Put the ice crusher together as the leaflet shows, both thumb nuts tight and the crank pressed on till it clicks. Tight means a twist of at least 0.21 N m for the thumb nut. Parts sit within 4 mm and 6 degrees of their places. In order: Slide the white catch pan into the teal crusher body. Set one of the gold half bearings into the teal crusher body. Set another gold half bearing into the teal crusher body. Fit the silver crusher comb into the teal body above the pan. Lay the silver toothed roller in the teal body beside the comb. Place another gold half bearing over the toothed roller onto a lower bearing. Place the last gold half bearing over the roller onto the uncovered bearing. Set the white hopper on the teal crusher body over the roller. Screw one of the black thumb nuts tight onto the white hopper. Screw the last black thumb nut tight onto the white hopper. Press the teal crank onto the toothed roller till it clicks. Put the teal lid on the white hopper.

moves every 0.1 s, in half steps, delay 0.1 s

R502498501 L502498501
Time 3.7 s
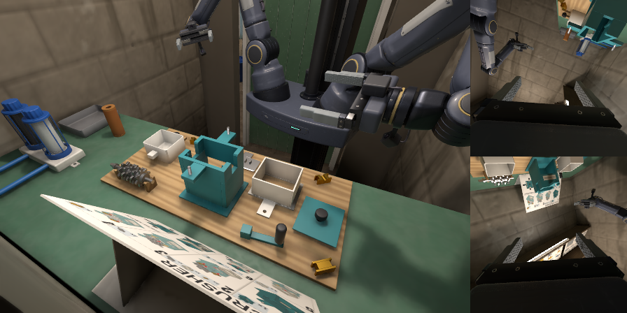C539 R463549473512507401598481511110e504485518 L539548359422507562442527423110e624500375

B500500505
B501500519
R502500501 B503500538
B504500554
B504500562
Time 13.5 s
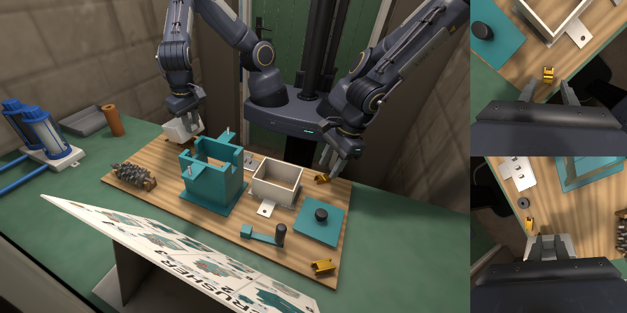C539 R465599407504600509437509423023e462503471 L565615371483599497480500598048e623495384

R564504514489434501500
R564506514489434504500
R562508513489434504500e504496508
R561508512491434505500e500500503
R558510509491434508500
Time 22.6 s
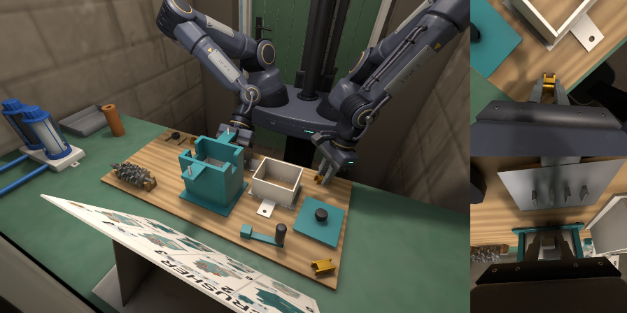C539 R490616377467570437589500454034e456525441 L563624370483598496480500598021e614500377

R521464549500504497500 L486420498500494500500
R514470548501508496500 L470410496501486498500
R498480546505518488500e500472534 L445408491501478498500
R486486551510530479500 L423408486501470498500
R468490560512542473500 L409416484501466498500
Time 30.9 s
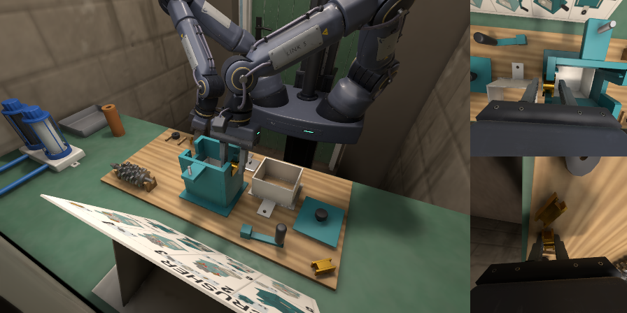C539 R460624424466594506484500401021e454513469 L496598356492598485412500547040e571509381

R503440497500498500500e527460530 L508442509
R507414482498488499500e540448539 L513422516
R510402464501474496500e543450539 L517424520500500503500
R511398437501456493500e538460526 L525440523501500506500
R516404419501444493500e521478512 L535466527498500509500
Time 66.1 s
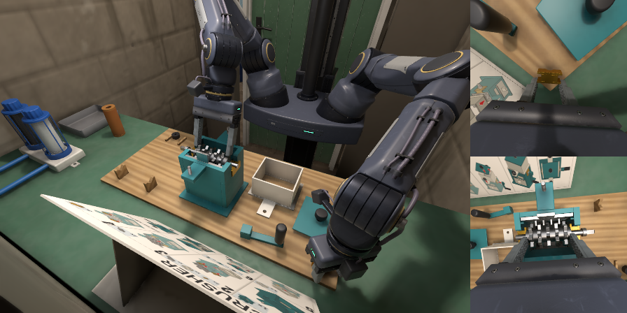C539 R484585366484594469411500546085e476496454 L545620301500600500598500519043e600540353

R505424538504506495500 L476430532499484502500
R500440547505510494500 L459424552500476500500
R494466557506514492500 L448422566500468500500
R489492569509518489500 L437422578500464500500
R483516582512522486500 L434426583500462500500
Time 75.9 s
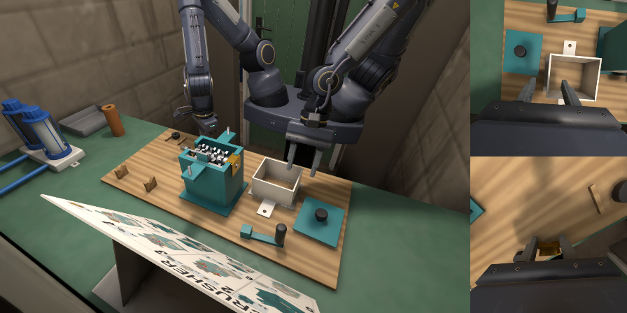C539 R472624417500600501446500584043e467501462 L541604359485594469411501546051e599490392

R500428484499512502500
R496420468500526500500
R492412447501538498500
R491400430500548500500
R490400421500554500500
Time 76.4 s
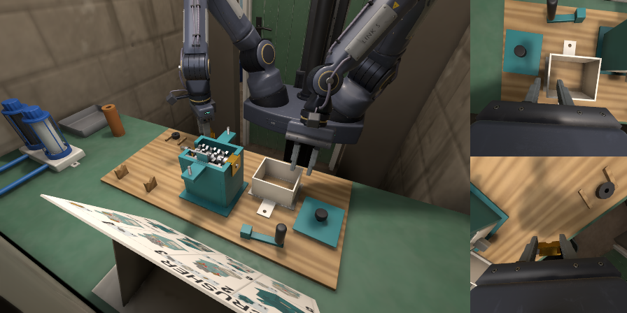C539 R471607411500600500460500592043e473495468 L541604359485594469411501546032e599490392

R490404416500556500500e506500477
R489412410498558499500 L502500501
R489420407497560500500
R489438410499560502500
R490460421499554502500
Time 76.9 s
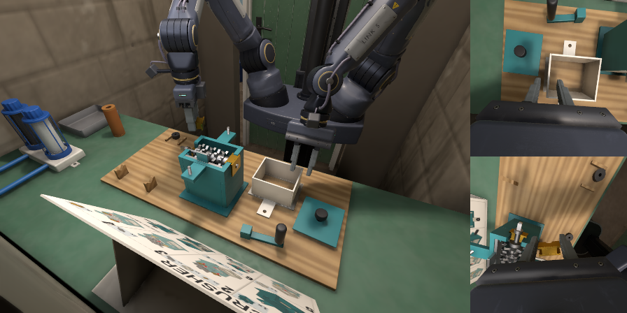C539 R468582386500600500516500599043e476495457 L541604359485594469411501546032e599490392

R492488438500544500500
R493510458500532500500
R495530475499520502500
R497536487499510502500
R501524496
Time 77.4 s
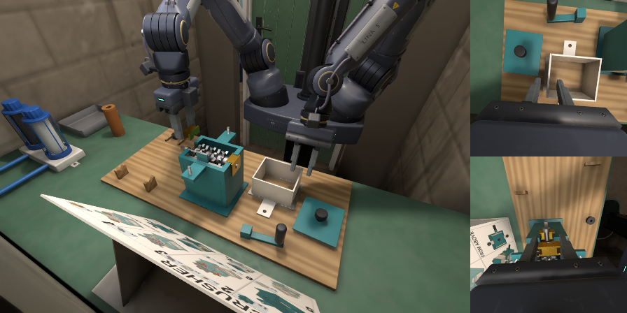C539 R466583373500600500545500589043e476500447 L541604359485594469411501546032e599490392

hold
R502500501
hold
hold
R500500503
R499502502500502500500
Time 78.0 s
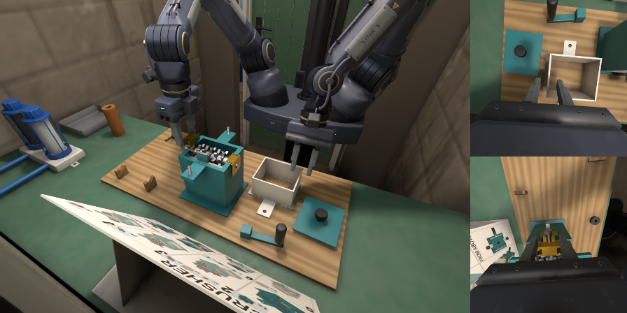C539 R466585373500600500546500589043e475500446 L541604359485594469411501546032e599490392

R499506502
R502508501
R502508501
R502508501
R500508503
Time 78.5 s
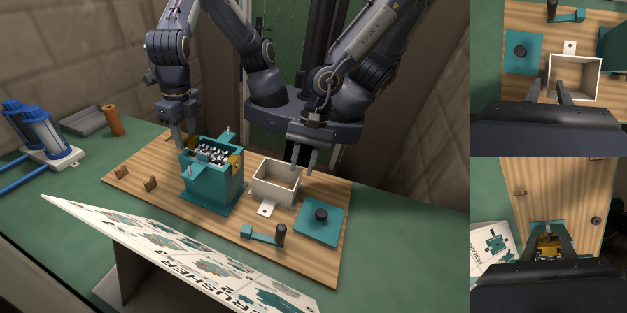C539 R465588373500600500546500589043e475501446 L541604359485594469411501546032e599490392

R500508503
R502508501
R502510501
R502510501
R500508503
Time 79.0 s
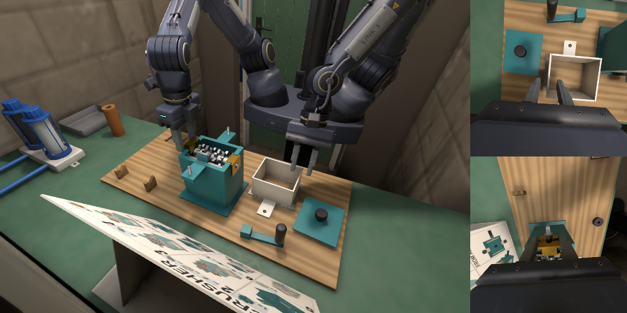C539 R465590373500600500546500589043e475501445 L541604359485594469411501546032e599490392

R502508501
R502508501
R502508501
R502508501
hold
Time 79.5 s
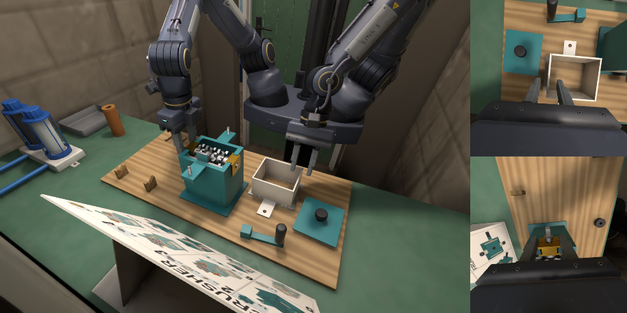C539 R465593373500600500546500589043e474502444 L541604359485594469411501546032e599490392

R502498501
hold
hold
hold
hold
hold
R502498501500500500511
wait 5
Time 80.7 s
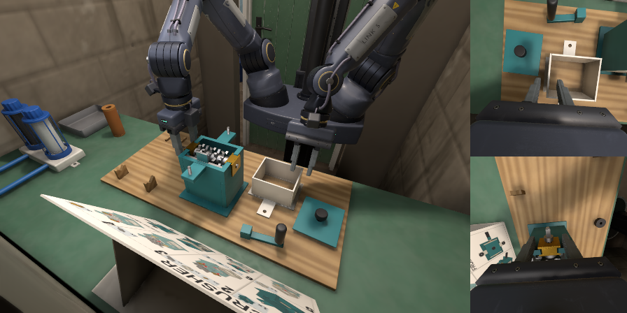C539 R465593373500600500546500589054e474502444 L541604359485594469411501546032e599490392

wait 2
L498512496
L495526491
L493536486
L494534485
L496528489500502503500
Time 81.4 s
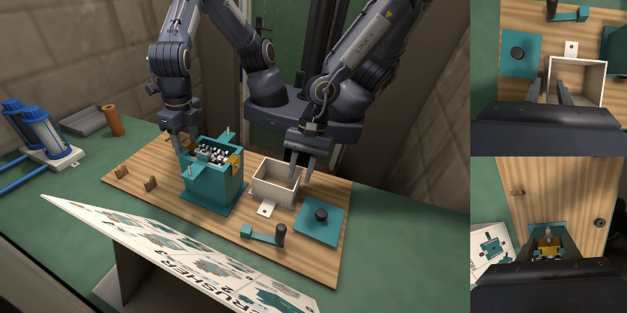C539 R465593373500600500546500589054e474502444 L540610356485594469411501546032e595492390

L498518493
L501510498500500500500
hold
hold
hold
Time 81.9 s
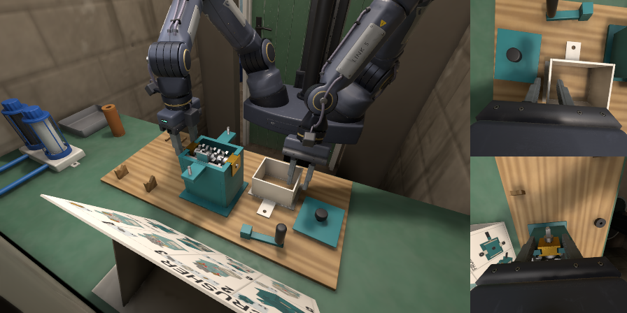C539 R465593373500600500546500589054e474502444 L539614355484594470411500546032e591494388

L502500501500500500468
hold
hold
L500498503
hold
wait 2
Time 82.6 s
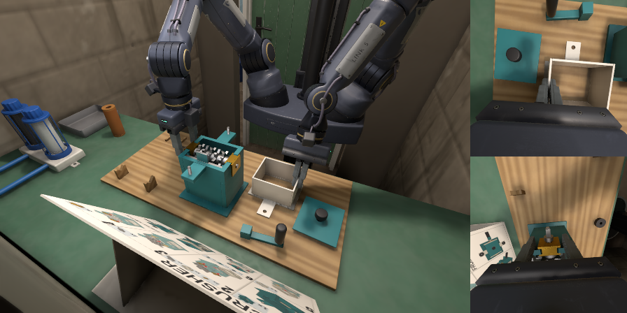C539 R465593373500600500546500589054e474502444 L539614355484594470411500546004e591494388

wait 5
R500474503 L500472503
R501450506 L500440503
R497444513499498502500 L499408502
R491456524497496503500 L499390502
R478472545496494507500 L494380501
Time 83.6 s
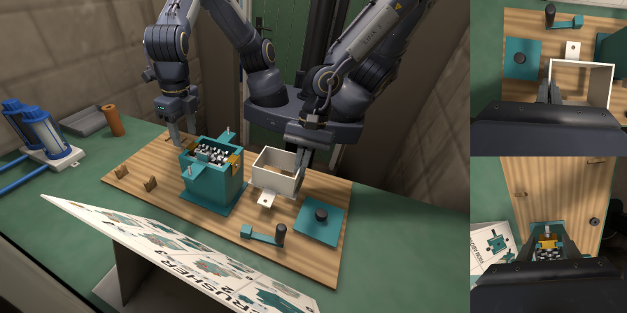C539 R464585374499600499546501589054e476500447 L539600355485594470411501547004e599491391

R466482568495494512500 L489374501
R454496592496492515500 L485372503
R447506607494490516500 L479372503
R443516614495488519500 L472374503
R445520616496490517500 L467378501
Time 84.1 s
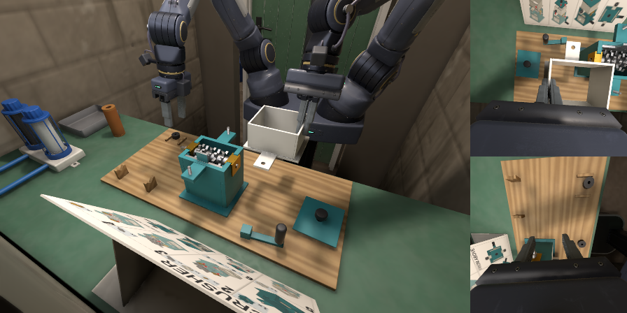C539 R452584398486599494537511592054e480490469 L534565356485594470411500547004e613485401

R446524614497490516500 L460382501
R444528617496490517500 L449382502
R448528613497490516500 L438396503499500502500
R449528608497492513500 L429408503
R456524593498494512500 L426438504
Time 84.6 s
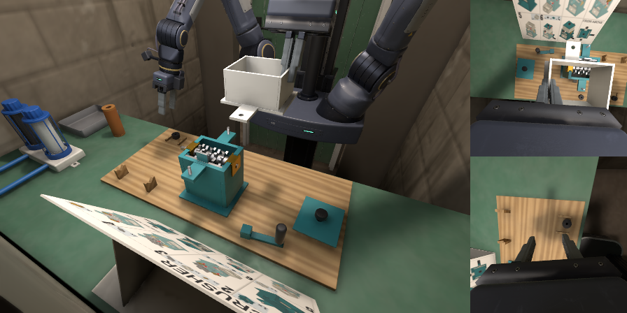C539 R439590424474596489528518594054e486486483 L522539356485594470411500546004e607485401

R462520583498496512500 L428464502
R472514565 L432496500
R478510552500498503500 L436518501
R488504529 L443548502
L449570502e461524481
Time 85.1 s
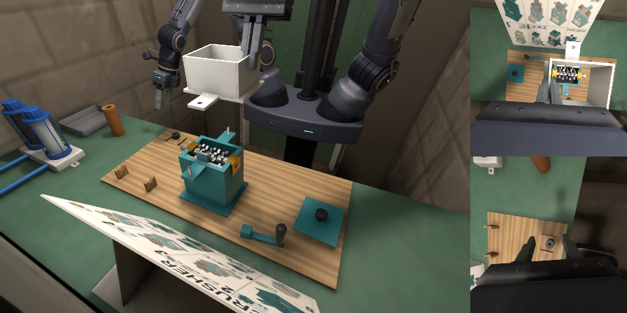C539 R430595442469594487523521595054e489485489 L502538356485594469411501546004e586491397

L462592502
L472602503
L483598502
L492584501
L499568502
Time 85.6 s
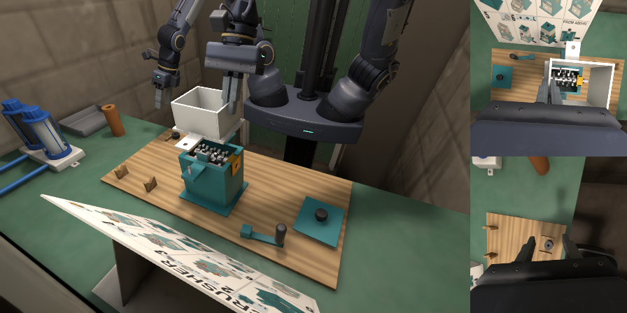C539 R430595443469594487523521595054e489485489 L495560356485594469411501546004e580495393

L502554501
L502528501
hold
hold
hold
hold
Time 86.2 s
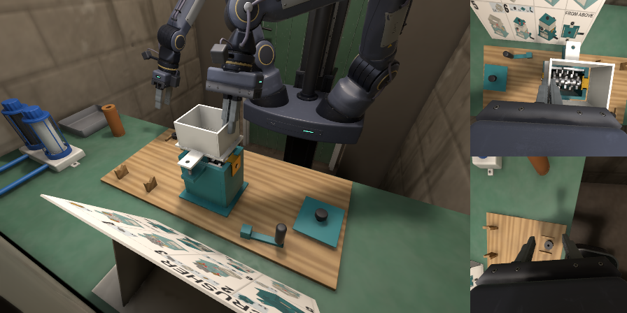C539 R430595442469594487523521595054e489485489 L494570356484594469411500546004e578497392

hold
L504496501
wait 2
L503498500
hold
L503498500500500503500
L504500501
L504502501503500503500
L503506500
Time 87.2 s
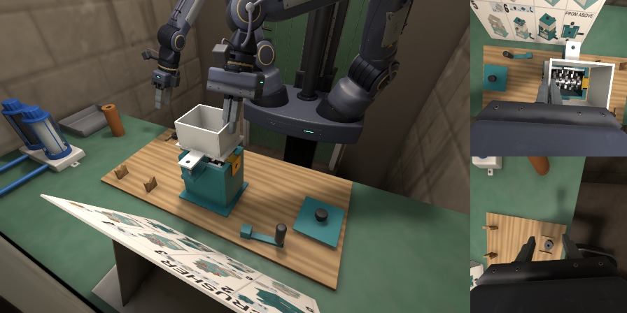C539 R430595442469594487523521595054e489485489 L495570356484594469411500547004e579496392

L503508500
L503508500
L502508501
L503508503
L503508503
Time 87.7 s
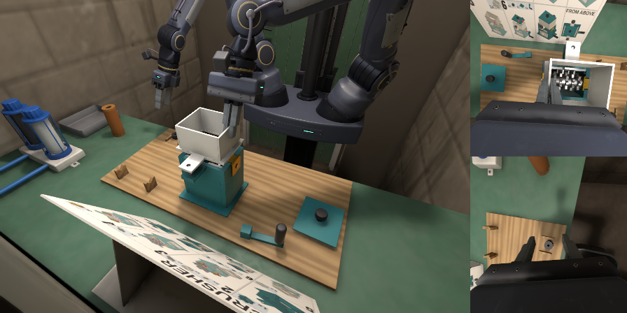C539 R430595442469594487523521595054e489485489 L495572356483594471411499546004e578497391

L502508501
L502508501
L503508500
L504508501
L504508501
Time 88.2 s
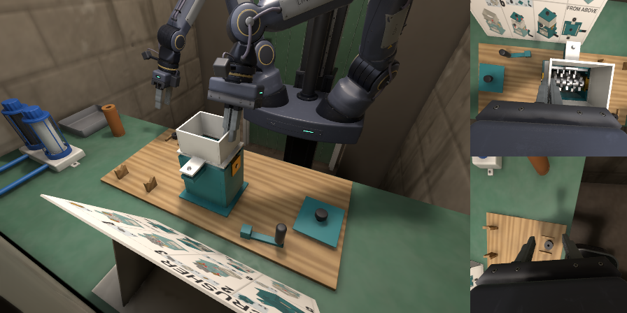C539 R430595442469594487523521595054e489485489 L495575356483594471411499546004e578498391

L502508501
L502508501
L502508501
hold
hold
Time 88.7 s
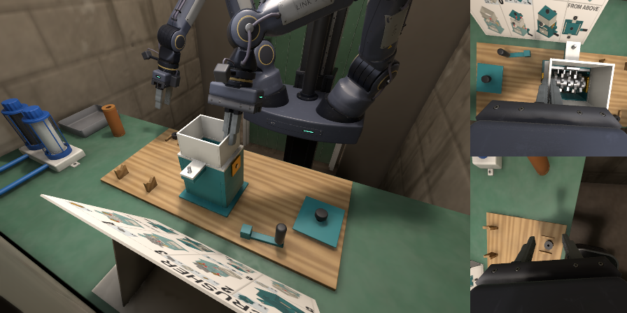C539 R430595443469594487523521595054e489485489 L494577356483594470411499546004e577498390

L503498500
hold
hold
hold
L503498503500500500520
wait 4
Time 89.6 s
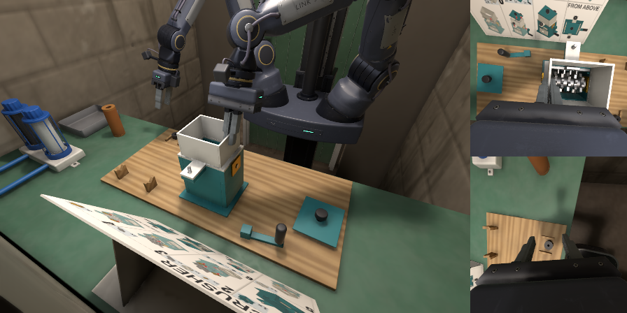C539 R430595442469594487523521595054e489485489 L495577356484594470411499546006e577498391

hold
hold
hold
L506476508500500500533
L511454517
L512446529502498501500
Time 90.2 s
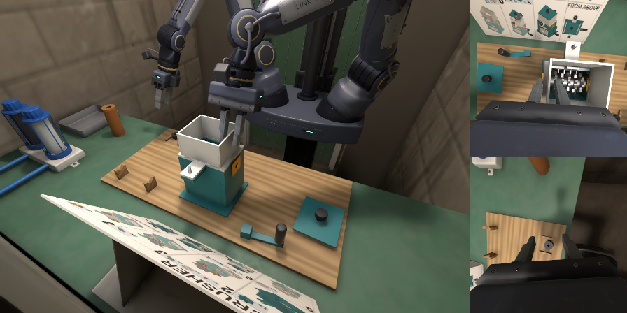C539 R430595442469594487523521595054e489485489 L495576356484594471411499546024e578498391

L512456536504492501500
L503472552510484501500
L495488574516474500500
L489514598521466500500
L486534611523460498500
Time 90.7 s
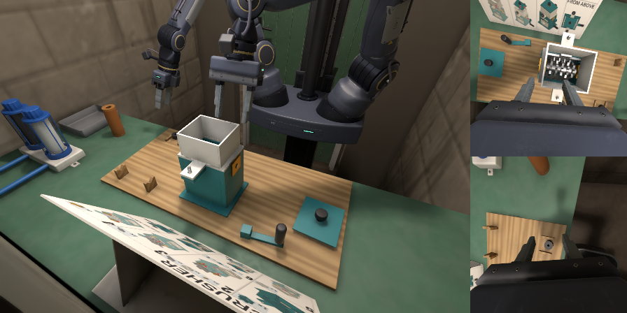C539 R430595442469594487523521595054e489485489 L496567368486596475407496536057e579494396

L486556613524458496500
L484572609522460495500
L485588599519462495500
L486594585517466496500
L489604569514472496500e444540505
